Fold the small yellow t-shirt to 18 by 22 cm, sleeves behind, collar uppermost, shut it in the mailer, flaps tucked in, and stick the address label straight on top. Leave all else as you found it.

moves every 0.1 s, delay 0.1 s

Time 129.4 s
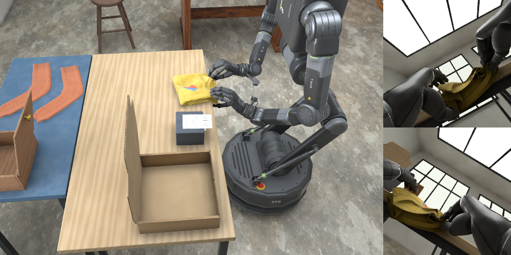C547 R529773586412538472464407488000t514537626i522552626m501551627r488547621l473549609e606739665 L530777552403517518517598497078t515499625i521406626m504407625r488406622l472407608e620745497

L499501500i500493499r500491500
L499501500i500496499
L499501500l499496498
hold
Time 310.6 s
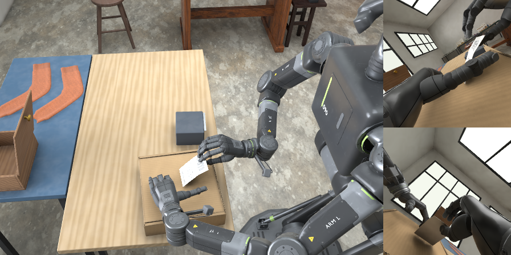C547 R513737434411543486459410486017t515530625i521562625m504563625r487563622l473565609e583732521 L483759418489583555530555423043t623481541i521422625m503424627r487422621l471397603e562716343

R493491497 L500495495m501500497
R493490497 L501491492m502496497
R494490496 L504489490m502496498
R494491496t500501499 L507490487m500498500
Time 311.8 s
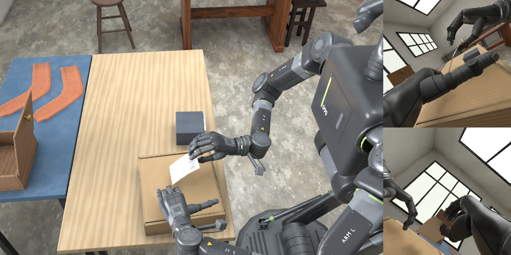C547 R506730430411543486459410486017t515530624i521562625m504563625r487563622l473565609e578732518 L492754401489583554531555422044t623481541i521422625m504422625r487422621l471397603e571713326

hold
hold
hold
hold
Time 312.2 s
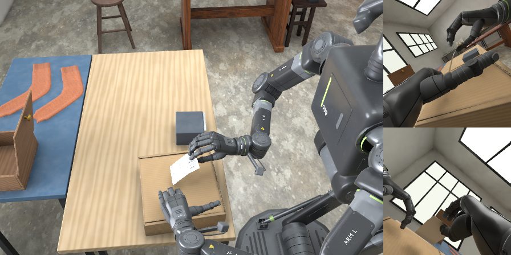C547 R506730430411543486459410486017t515530625i521562625m504563625r487563622l473565609e578732518 L492754401490583554531555422044t623481541i521422625m504422625r487422621l471397603e572713326

R501498501
hold
R501499501
hold
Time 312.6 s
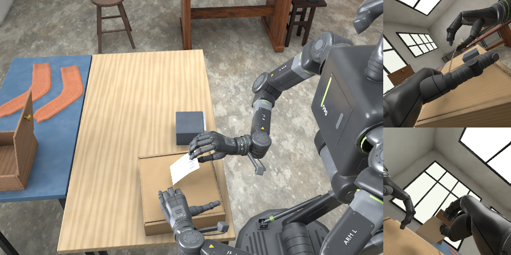C547 R506730430411543486459410486017t515530625i521562625m504563625r487563622l473565609e578732518 L492754401490583554531554422044t623481541i521422625m504422625r487422621l471397603e572713326

hold
R500499500
R498500499
R497501498
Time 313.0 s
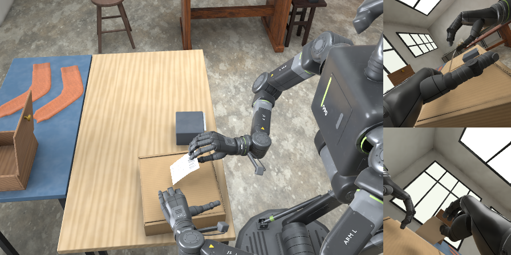C547 R505730430411543486459410486017t515530625i521562625m504563625r487563622l473565609e578732518 L492754401490583554531554422044t623481541i521422625m504422625r487422621l471397603e572713326

R496501497
R495502497
R494503497
R493504496
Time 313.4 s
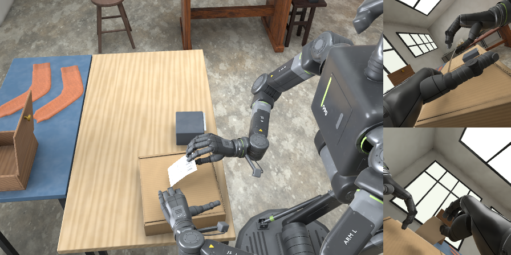C547 R503732429411543486459410486017t515530625i521562625m504563625r487563622l473565609e577732516 L492754401490583554531554422044t623481541i521422625m504422625r487422621l471397603e572713326

R493505496500501500500t500500499e494499494
R494506497
R494507497
R495507497
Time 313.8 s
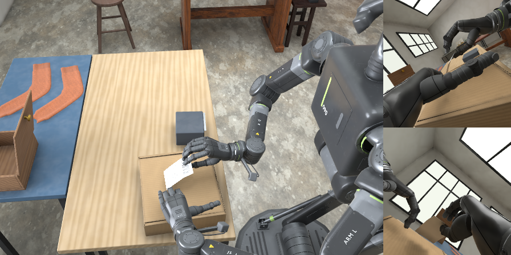C547 R500735427411543487459410486017t515530624i521562625m504563625r487563622l473565609e575732513 L492754401490583554531554422044t623481541i521422625m504422625r487422621l471397603e572713326

R496507498
R497509499t500499501
R497510499
R499508500500500499500
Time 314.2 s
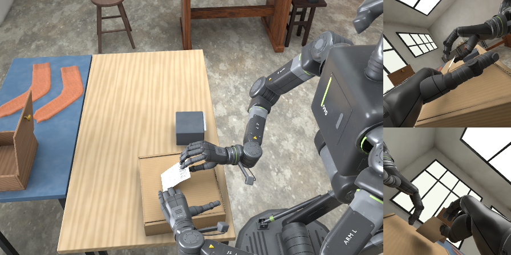C547 R498738426411543487459410486018t515529624i521562625m504563625r487563622l473565609e575733512 L492754401490583554531554422044t623481541i521422625m504422625r487422621l471397603e572713326

R501506500500500497500
R504505501501500495500t500501500
R505504501501500495500
R505503502501500495500
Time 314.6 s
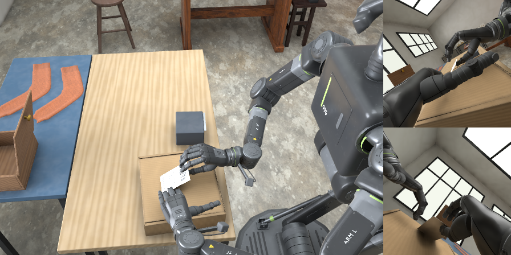C547 R499741426413548487454412485018t515530625i521562625m504563625r487563622l473565609e576733512 L492754401490583554531555422044t623481541i521422625m504422625r487422621l471397603e572713326

R504504502501500494500
R503504501501500494500
R503505501501500495500
R503505501501500495500
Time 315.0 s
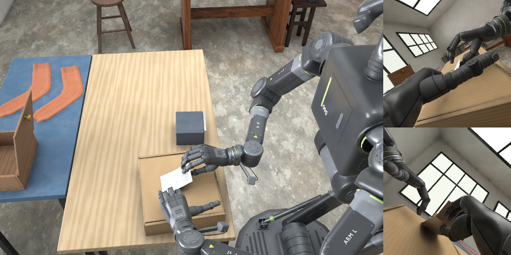C547 R500744426417555488447417484017t515530625i521562625m504563625r487563622l473565609e577733512 L492754401490583554531554422044t623481541i521422625m504422625r487422621l471397603e572713326

R502505501501500495500
R502505500501500494500 L502499502
R501505500501500494500 L502499504499499501500
R501505500501500495500 L502500507
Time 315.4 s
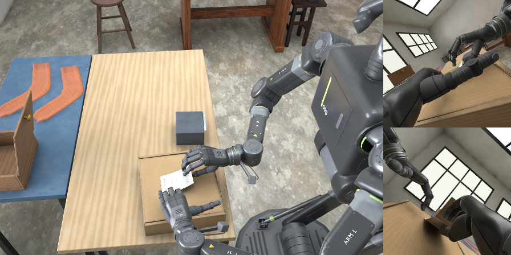C547 R501746426422561488441421483017t515530625i521562625m504563625r487563622l473565609e577734512 L493754401489583554531554422044t623481541i521422625m504422625r487422621l471397603e572713326

R501505501501500495500 L502499510500498501500
R500505501500500495500 L503499512500498501500
R500504501500500496500 L504499512499498502500
R500504500501500497500e495498500 L504499512499498502500
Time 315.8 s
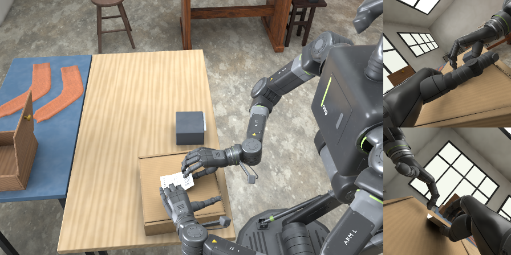C547 R501749426427567489435426482017t515530625i521562625m504563625r487563622l473565609e577733512 L493754405486584553532554422044t623481541i521422625m504422625r487422621l471397603e572714326

R500503500501500497500 L504500512499498502500
R499502501500500497500 L503501512
R500501501 L503502512
R501500501500500499500 L503504511
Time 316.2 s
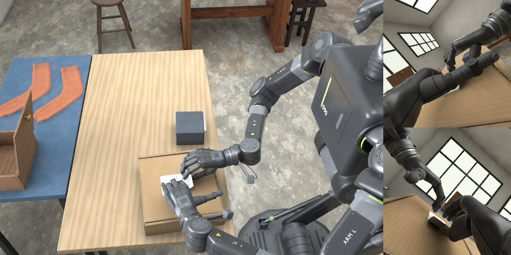C547 R500751426429570489433428482017t515530625i521562625m504563625r487563622l473565609e575733512 L494755410484584552533554423044t623481541i521422625m504422625r487422621l471397603e572715326

Rt499500500 L504504509
L503503506
L502502504
L501501503
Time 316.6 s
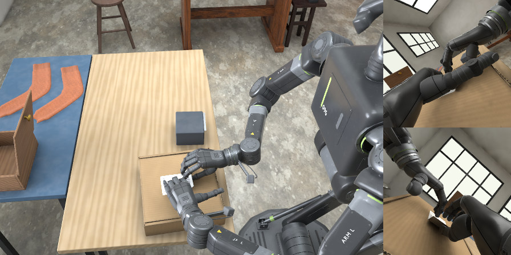C547 R501751426429570489432429482017t515530625i521562625m504563625r487563622l473565609e575733512 L495756413484584552533554423044t623481541i521422625m504422625r487422621l471397603e572716328

Rt499499500
hold
hold
hold
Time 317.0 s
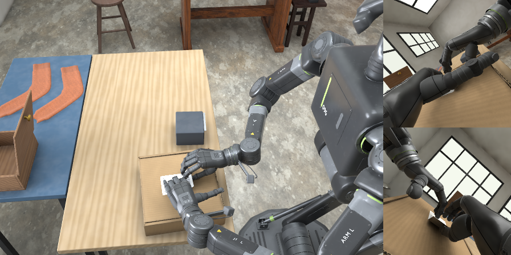C547 R501751426429570489432429482018t515529625i521562625m504563625r487563622l473565609e575733512 L495757413484584552533554423044t623481541i521422625m504422625r487422621l471397603e572716328

hold
L500500500
L500502500
L501503500
Rt499500500 L501503500
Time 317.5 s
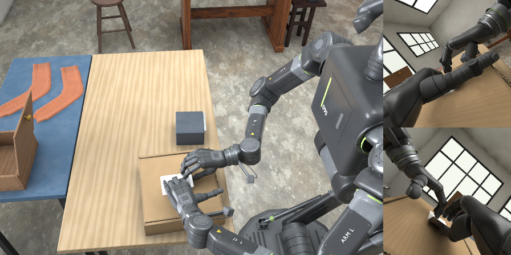C547 R501751426429570489432429482018t515529625i521562625m504563625r487563622l473565609e575733512 L495757413484584552533554423044t623481541i521422625m504422625r487422621l471397603e572716328

L501503501
L501504501
L500504501
L500504500
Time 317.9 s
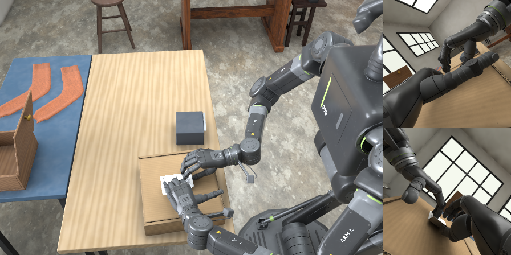C547 R501751426429570489432429482018t515529625i521562625m504563625r487563622l473565609e575733512 L495759413484584552533554423044t623481541i521422625m504422625r487422621l471397603e572717329

Rt499501500 L501504500
L501505500m501501501
Rt500501499 L501506501m501503501
R500499500 L501507501m501504502
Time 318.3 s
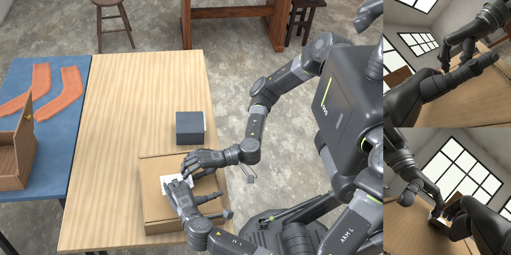C547 R501751427429570490432429482018t514530625i521562625m504563625r487563622l473565609e575733512 L495760413483583553533555423045t623481541i521422625m504420625r487422621l471397603e573718330

L501508501i500500501m500506502
L501509502i501501501m499508502
L501510502i500501500m498509501
Rt501501500 Lm498509501
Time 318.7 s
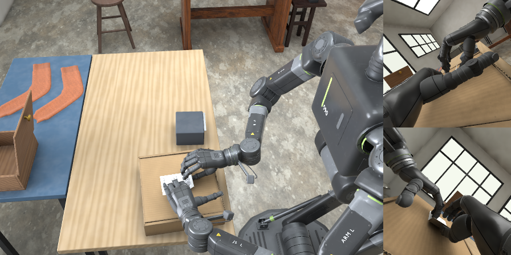C547 R501751426429570490432429482018t514529624i521562625m504563625r487563622l473565609e575733512 L495760413482583554532556424044t623481541i521422626m504422626r487422621l471397603e573719330

Lm498509500
Rt501502501 Li500499500m499509499
Lm500509497
Rt500501500 Lm501509497
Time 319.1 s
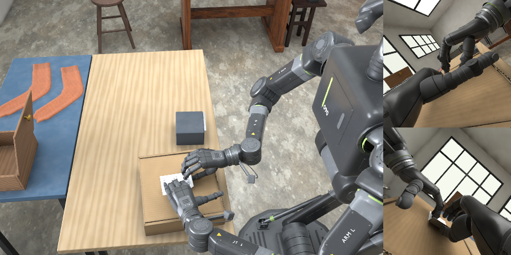C547 R501751426429570489432429482017t515531624i521562625m504563625r487563622l473565609e575733512 L495760413482582554531557424044t623481541i521423625m503422626r487422621l471397603e573719330

Lm502508497
hold
Lm501509500
Li500501500m501509502
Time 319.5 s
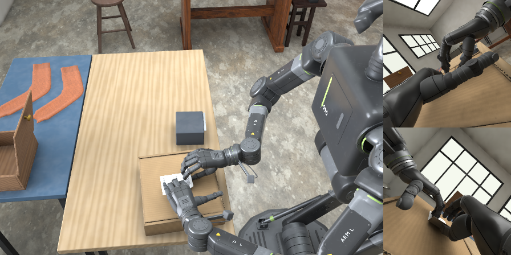C547 R501751426429570489432429482016t515531624i521562625m504563625r487563622l473565609e575733512 L495760413482583554532556424044t623481541i521422625m505422623r487422621l471397603e573719331

Lm500508502
Li500502499m499508502
Li500501500m498508502
Lm497508502
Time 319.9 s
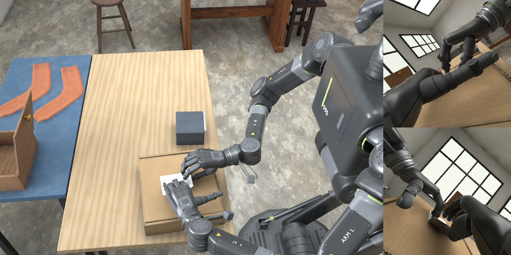C547 R501751426429570489432429482016t515531624i521562625m504563625r487563622l473565609e575733512 L495760413482582554532557424043t623481541i521423625m504422626r487422621l471397603e573719330

R500500501 Li500499500m497508500
Li500499500
R501501501 Lm500507498
R502501501 Lm501507497
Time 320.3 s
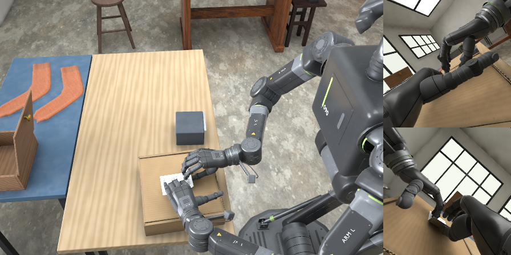C547 R502751427429570489432429482016t515531624i521562625m504563625r487563622l473565609e575733512 L495760413482582554531557424044t623481541i521422625m502422626r487422621l471397603e573719330

R504500501 Lm503506497
R504500502 Lm503507497
R505500502 Lm503509499
R505500501 Li500502500m502509501
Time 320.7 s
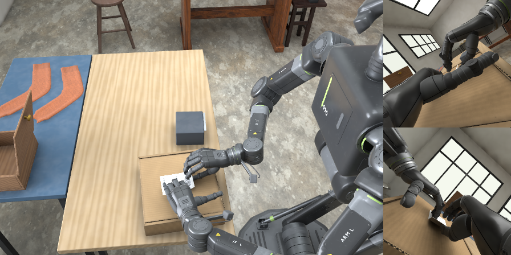C547 R503751427429570489432429482016t515531624i521562625m504563625r487563622l473565609e576733513 L495760413482583554532556424045t623481541i521421625m505421623r487422621l471397603e573719331

R505499501 Lm500508502
R505499501 Li499503500m498508502
R504500501 Li499503500m496508502
R503501501 Lm496508502
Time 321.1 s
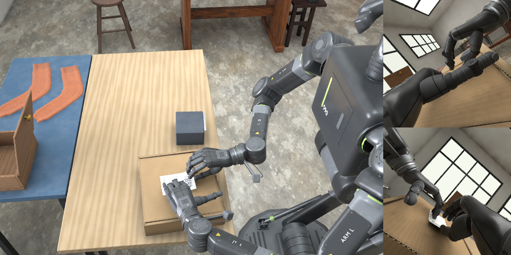C547 R506751427429570489432429482016t515531624i521562625m504563625r487563622l473565609e578734513 L495760413482582554532556424044t623481541i520423625m504422625r487422621l471397603e573719330

Li500501500m496508502
R500500501 Li501499500m498508501
Li501498500m500508499
Lm503508498r500499501
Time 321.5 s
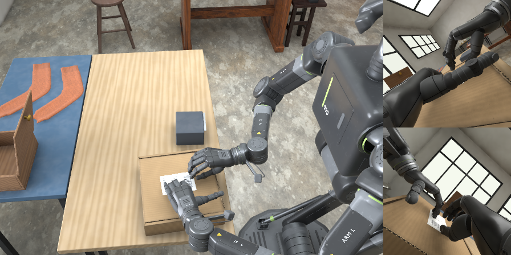C547 R507751427429570489432429482016t515531624i521562625m504563625r487563622l473565609e578734514 L495760413482582554531557424043t623481541i521423625m502422627r487422621l471397603e573719330

Lm504508497
Lm505508497
Lm504509497
R498500500 Lm502510498
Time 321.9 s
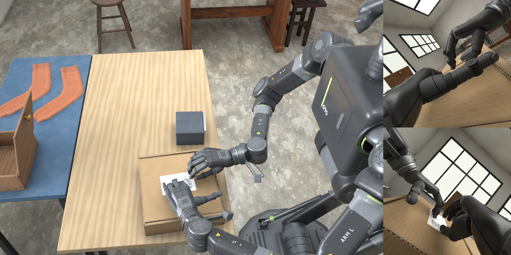C547 R506751427429570489432429482016t515531624i521562625m504563625r487563622l473565609e578734514 L494760413482583554532556424045t623481541i521422625m507421624r487421622l471397603e573719331

Li499501500m499511499
Lm496509501
Li499502500m495508502
R499500501 Lm495508502
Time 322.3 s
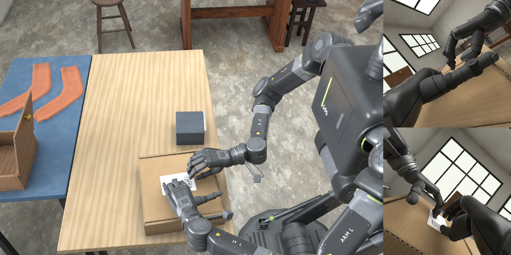C547 R506751427429570489432429482016t515531624i521562625m504563625r487563622l473565609e578734513 L495760413482583554532556424044t623481541i520422625m504422625r487421622l471397603e573719330

Li500501500m496508502
R498500501t500497500i500503500m500503500r500503500l500503500 L500509500i501500500m499508502
R500498501t500491500i500509500m500509500r500509500l500509500 L499506500m501509501
R501495502t500486500i500514500m500514500r500514500l500514500 L499501500i501499500m504509499
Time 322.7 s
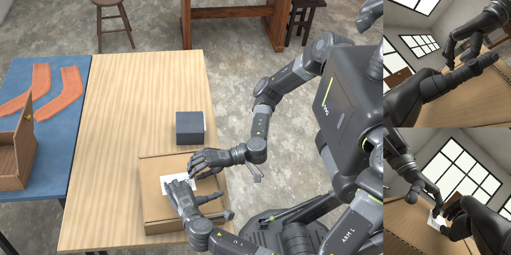C547 R506750427429570489432429482023t515528624i521566625m504566625r487566622l473569610e578734514 L495760413482583554532556424044t623481541i521423625m501422627r487421622l471397603e573719330

R503492504t500483500i500516500m500516500r500515500l500515500 L499498500i500499500m505509497
R506489506t500483500i500517500m500517500r500517500l500517499 L500495501m505505497
R509486507t500482500i500517500m500517500r500516500l500515498 L497494503m504501497
R510484508t500482500i499517500m500517500r500517500l500512496e500495509 L492494505m501496498
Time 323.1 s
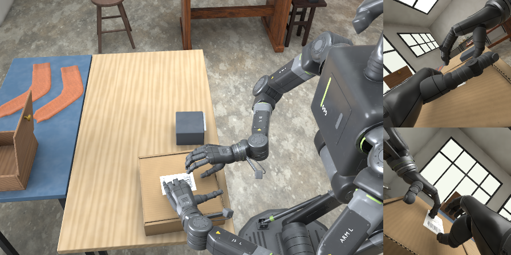C547 R508747429429570489432429482066t515507625i522588626m504588626r487587622l472591609e579733516 L494758413484584552533554423041t623481541i521422625m507428624r487421622l471397603e572717329

R511484510t500483499i499514500m500517500r500517500l500513494e500494511 L487496509m498495500
R511485513t500487498i500510499m500513499r500510500 L483498511m497496501
R512486515500500498500i500507498r500508499l499509496 L484500511m497498502
R511486516499499498500i500504499 L488501508
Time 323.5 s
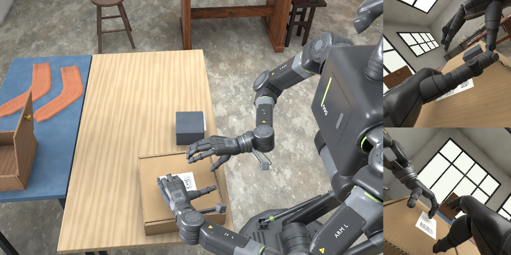C547 R513741434430571489431429482096t515489623i521603625m504605625r487604622l472603603e580731521 L488758417484584552533554423044t623481541i521422625m505422625r487421622l471397603e567716335

R511486517499499498500m500501500 L494504504
R512487518499499498500r500501500 L499506501
R512487520500499498500 L501506500
R511488521500499498500 L501505500
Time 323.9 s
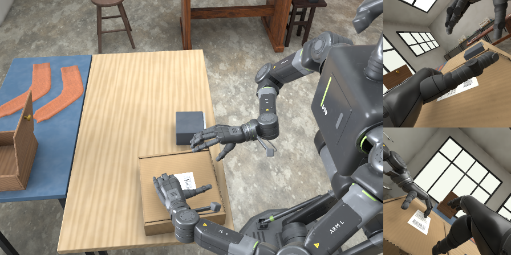C547 R517735441432573487430431482096t515488623i521606624m504606625r487607621l472603603e583727530 L486760418484584552533554423044t623481541i521422625m504422625r487421622l471397603e566717338

R510489522499500498500e506483524 L501507500
R509490523499500498500e506481525 L501508500
R508491525500499498500 L501508500m500502501
R507493526500499497500 Lm500504501
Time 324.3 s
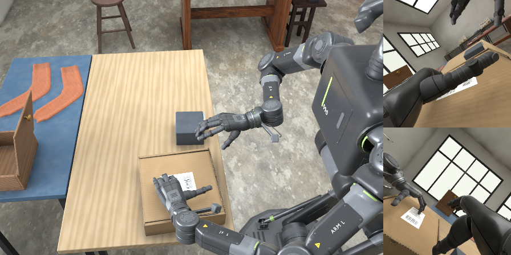C547 R522731451435574486428433482096t515488623i521606624m504606625r487607621l472603603e586719540 L487760418483583553532555423045t623481541i521422625m504420625r487421622l471397603e566718338

R506495524 Lm500506502
R505496522499500498500 Lm500508502
R505498519 Lm500508502
R503499516 Lm500509501
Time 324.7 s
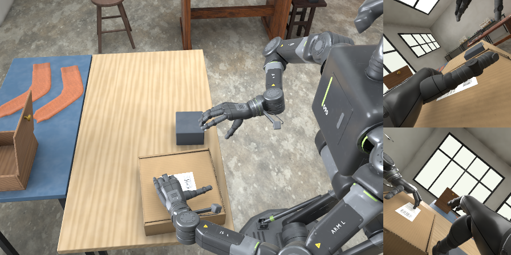C547 R525730460437576485426435482096t515488623i521606624m504606625r487607621l472603603e591710549 L486760418482583553532556424044t623481541i521422625m504422626r487421622l471397603e566718338

R501500512500499499500 Lm500508500
R499501509 Lm500508498
R499501505 Lm500507497
R499500502 Lm500505497
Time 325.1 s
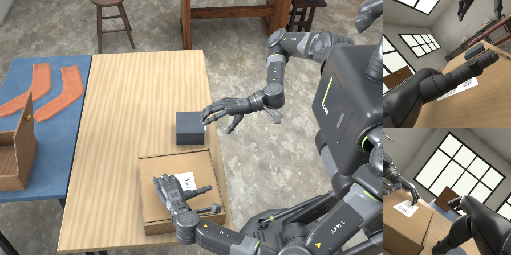C547 R525730464437576484426436481096t515488623i521606624m504606625r487607621l472603603e593706553 L486760418482583553532556424044t623481541i521422625m504423626r487421622l471397603e566718338

Lm500505497
hold
Lm500507500
Lm500508502
Li500501500
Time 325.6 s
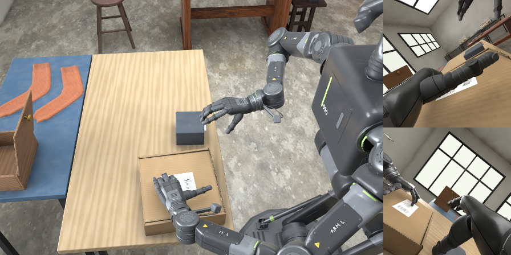C547 R525730464437576485426436481096t515488623i521606624m504606625r487607621l472603603e594705553 L486760418483583553532556423044t623481541i521422625m504421623r487421622l471397603e566718339

Lm501508502
Lm501508502
hold
hold
Lm499507500
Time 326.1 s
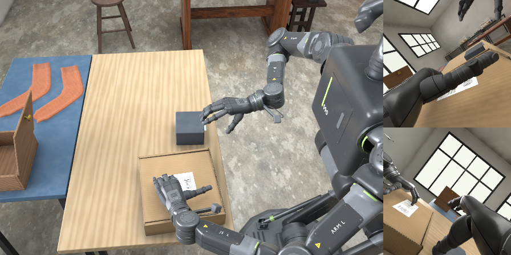C547 R525730464437576485426435481096t515488623i521606624m504606625r487607621l472603603e594705553 L486760418482583553532556424043t623481541i521423625m505422627r487421622l471397603e566718338

Li500499500m499506498
Lm499506497
Lm499505497
Lm500506497
Lm500506499
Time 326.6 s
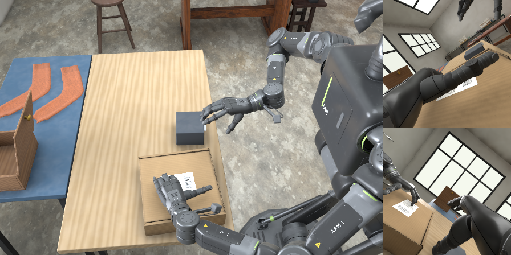C547 R525730464437576485426436481096t515488623i521606624m504606625r487607621l472603603e594705553 L487760418483583553532556423044t623481541i521422625m503421624r487421622l471397603e566718339

Lm501507501
Li500501500m501508502
Lm501508502
Lm501508502
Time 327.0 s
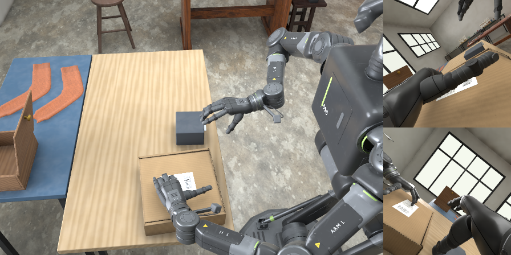C547 R525730464437576485426435481096t515488623i521606624m504606625r487607621l472603603e594705553 L486760418482583553532556424044t623481541i521423625m504422625r487421622l471397603e566718338

Lm501508502
hold
Lm500507500
Lm499507499
Lm498506497
Lm498505497
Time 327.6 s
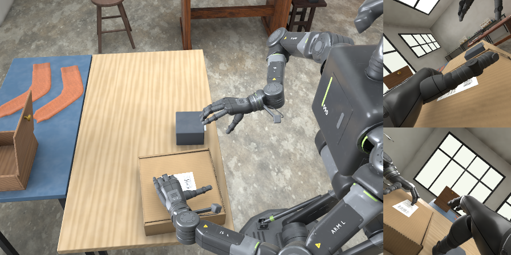C547 R525730464437576485426436481096t515488623i521606624m504606625r487607621l472603603e594705553 L486760418482583553532556424044t623481541i521423625m504422626r487421622l471397603e566718338

Lm498504497
Lm499505498
Lm501506500
Li500499500m502508502
Lm503508502
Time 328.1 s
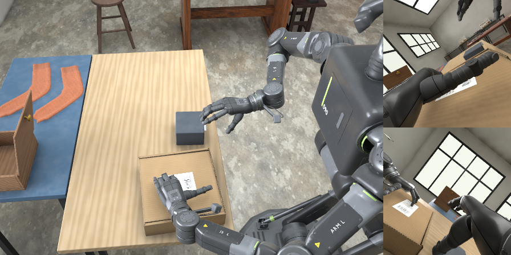C547 R525730464437576485426436481096t515488623i521606624m504606625r487607621l472603603e594705553 L487760418483583553532556423044t623481541i521423625m503421623r487421622l471397603e566718339

Lm503508502
Lm502508502
Lm501508502
Lm499508501
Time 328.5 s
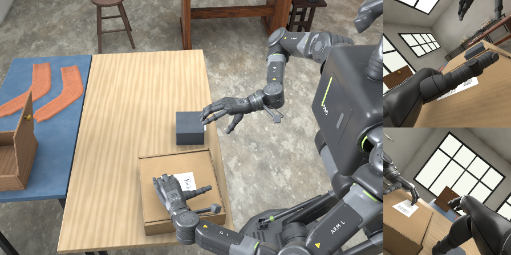C547 R525730464437576485426436481096t515488623i521606624m504606625r487607621l472603603e594705553 L486760418482583553532556424044t623481541i521422625m506422626r487421622l471397603e566718338

Li500501500m497507499
L502511501m496507498
L501512501m496505497
L500512500m498505497
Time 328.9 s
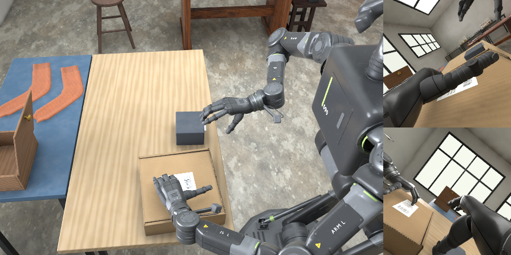C547 R525730464437576485426435481096t515488623i521606624m504606625r487607621l472603603e594705553 L487760418482583554532556424044t623481541i521422625m503422625r487421622l471397603e566718339

L500512499m500505497
L499511498m502506500
Lm504508502
Lm505508503
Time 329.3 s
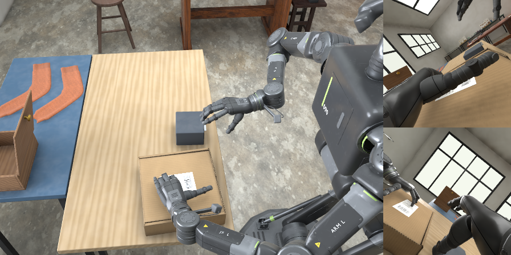C547 R525730464437576485426435481096t515488623i521606624m504606625r487607621l472603603e594705553 L487760419482583554531556424045t623481541i521422625m503420623r487421622l471397603e566718339

Lm504508503
hold
L503510502m499508502
L503506502m496509502
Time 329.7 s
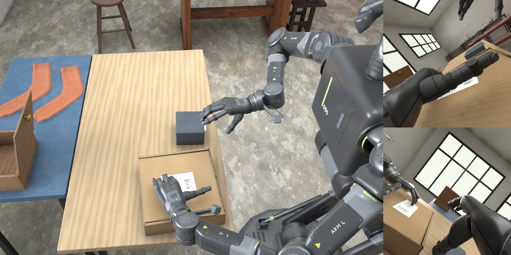C547 R525730464437576485426436481096t515488623i521606624m504606625r487607621l472603603e594705553 L486760418482582554532557424044t623481541i521423625m507421626r487421622l471397603e566718339

L503502502m495509501
L502499501m496509499
L501496500m497507497
L505495500m499501497
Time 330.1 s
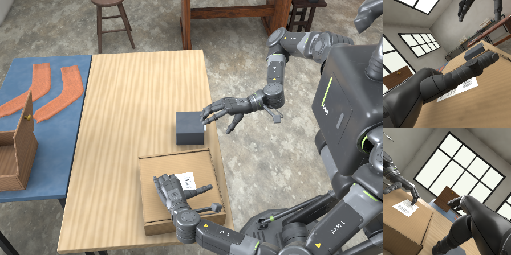C547 R525730465437576485426436481096t515488623i521606624m504606625r487607621l472603603e594705553 L487759419483583553532555423042t623481541i521423625m502425627r487421622l471397603e566717337

L511495501m501494497
L517496502m502494499
L521498503m502497501
L519501503
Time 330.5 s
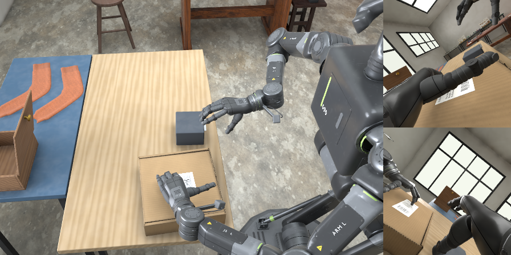C547 R525730464438577485426436481096t515488623i521606624m504606625r487607621l472603603e594705553 L491757419484584552533554423044t623481541i521423625m503423624r487421622l471397603e569716333

L514502502m501500501
L507504501
L502506500
L500507500
